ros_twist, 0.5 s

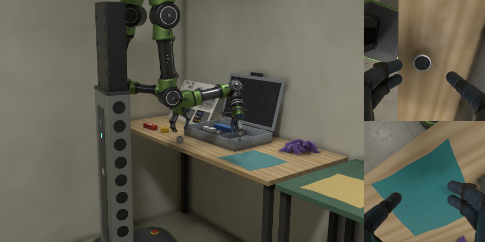R 429 -313 133, 1 1 -100, 26 97 1, 66, tips 0 -42 145, 12 41 147, -12 41 147. L 310 117 85, 0 0 -100, 97 24 1, 63, tips 0 41 145, 12 -39 146, -12 -40 146. Base. Camera -717 -2191 712, 40 89 -23, 91 -41 0

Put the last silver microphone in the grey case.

right_twist: {linear: {x: 0.001, y: 0.000, z: 0.000}, angular: {x: 0.00, y: 0.00, z: 0.00}}
right_gripper: {position: 0.066}
right_thumb: {thumb_x: 0.000, thumb_y: 0.000, thumb_z: 0.000}
right_index: {index_x: 0.000, index_y: 0.000, index_z: 0.000}
right_middle: {middle_x: 0.000, middle_y: 0.000, middle_z: 0.000}
left_twist: {linear: {x: -0.001, y: -0.001, z: -0.020}, angular: {x: 0.00, y: 0.00, z: 0.00}}
left_gripper: {position: 0.060}
left_thumb: {thumb_x: 0.000, thumb_y: -0.008, thumb_z: 0.000}
left_index: {index_x: 0.000, index_y: 0.008, index_z: 0.000}
left_middle: {middle_x: 0.000, middle_y: 0.008, middle_z: 0.000}
cmd_vel: {linear: {x: 0.000, y: 0.000}, angular: {z: 0.000}}
